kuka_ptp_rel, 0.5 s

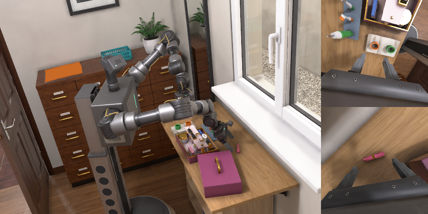R joints 104 5 -123 83 -52 -13 -4, 677 -71 911, 52 4 -86, -10 -99 -10, 99. L joints 129 26 -123 129 -58 19 -60, 420 191 1011, 0 0 -100, -93 -36 0, 50. Torso joints 706. Camera 603 -1687 2047, -16 87 -47, 98 10 -15

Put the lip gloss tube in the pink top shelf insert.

R: PTP_REL {A1 -0.91, A2 -2.77, A3 -2.47, A4 -5.79, A5 0.89, A6 1.27, A7 -6.87}
L: PTP_REL {A1 -0.02, A2 -0.17, A3 0.04, A4 -0.15, A5 -0.01, A6 0.09, A7 0.04}
